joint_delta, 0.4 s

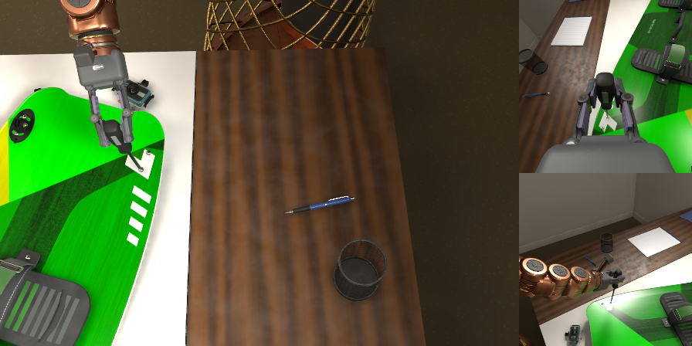R joints -48 16 32 15 36 11 84, 756 308 227, 48 71 -51, 80 -59 -7, 26. Torso joints 617. Camera 953 839 1082, -32 -33 -89, -70 72 -1

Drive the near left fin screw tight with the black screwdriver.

R452468530535539396463475
